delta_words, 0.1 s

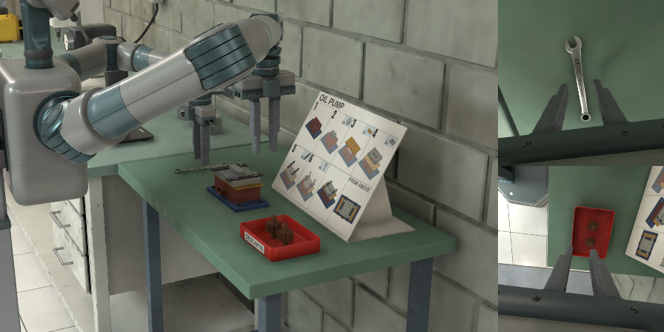R 33 513 1697, 0 100 0, 91 0 41, 30. L -145 718 2266, -1 100 0, 43 0 -90, 45. Camera 756, 0 31 95, 100 0 0

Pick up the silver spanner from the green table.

L down 22 tipaway 0
